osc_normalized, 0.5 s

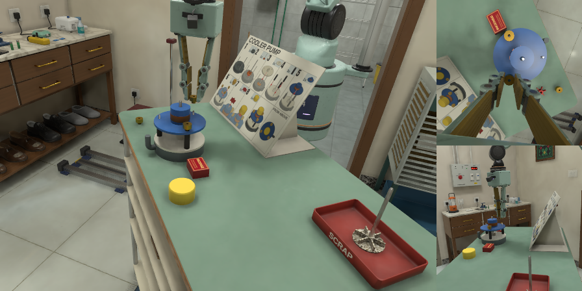R 714 -276 167, 0 0 -100, 12 -99 0, 22. Camera 1507 66 499, -82 -26 -50, -35 93 8

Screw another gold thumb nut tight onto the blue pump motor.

[-0.021, 0.002, -0.161, 0.000, 0.000, 0.000, 1.00]
